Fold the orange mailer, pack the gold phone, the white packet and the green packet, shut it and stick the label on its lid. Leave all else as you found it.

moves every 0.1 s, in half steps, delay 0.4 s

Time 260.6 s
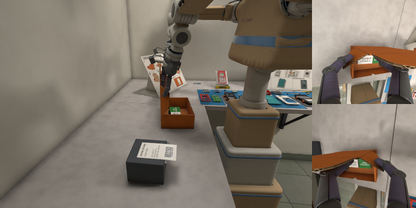C521 R508553483475593472516533593050t500468646i500534646e548470549 L506553430477592531490466594050t500532646i500466646e538461363

R508498479500520500500t500496501i500498500 L508498520500480500500t500505500i500502500
R506498477500516498500 L508498524500484498500t500504500
R506496477498508498500t500495501 L506494523t500504500
R506484501497492495500 L503484496501508496500t500503500
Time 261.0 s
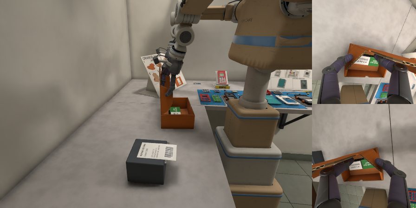C521 R509553481471593476534533588050t500468646i500534646e546470545 L508553432473593526472466590050t500532646i500466647e537461367

R505474529497478495500t500496500 L502474470501522494500t500503500
R506468544499470496500t500500499 L502468456501530494500t500500499
R504466552499468496500t500501500i500498500 L501468449503532494500t500499500
R492472564496470489500t500505499i500494499 L490472437504530491500t500495500i500507499
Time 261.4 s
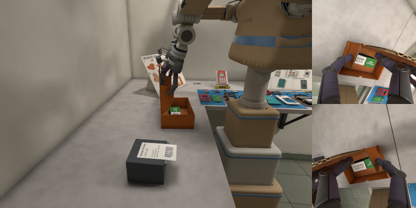C521 R510553477470593480544532584052t500466646i500535647e545470540 L509553436471593523461467586054t500535646i500465647e536461373

R476480571495470483500t500510499i500488498 L473480430503530484500t500490499i500512498
R458490551495468481500t500502500i500501500 L452490450504532480500t500499500i500498500
R445500520495468481500 L446502484504532480500
R461518482496480487500t500496501 L463518522501520486500
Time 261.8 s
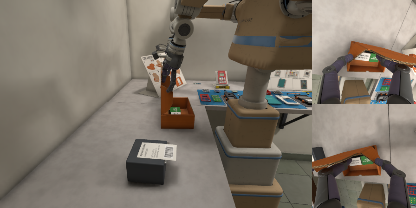C521 R511547485478594473528532590053t500463646i500533647e549467551 L509548428480594529478467592053t500537646i500467647e540458361

R485528459499496494500 L488528542500504492500t500501500i500497500
R511524463501514496500i500501500 L511522537499486496500
R524512478503526496500t500501500 L525510521498474498500i500502500
R527506487502532498500t500501500 L530506512498468498500t500496499i500507499
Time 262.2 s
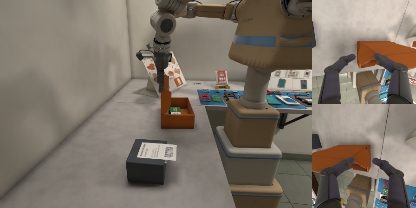C521 R503546495497594467511533594045t500468646i500530646e548465549 L501546418499594534494466594046t500533646i500470646e540458359

R527506489500532498500i500499500 L528506511500468498500t500500501i500501500
R525508488501532496500 L526508513498468498500t500499500
R525508488501532494500t500501500 L524508511499470496500
R520504490498532491500 L519504510502470490500t500499500
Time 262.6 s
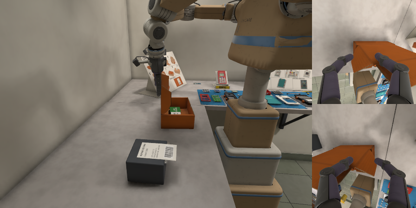C521 R502551488500594467519533593050t500466646i500533646e546469543 L500551425502594533487467594050t500534646i500467646e538462366

R512500492492530486500 L513502505507470485500i500501500e500510500
R509500494491528484500i500499500 L509500506509470483500i500501500
R509500494489530484500t500501500 L509500506509470483500i500501500
R509500494489530484500t500505499i500494499 L509500506510470481500t500499500
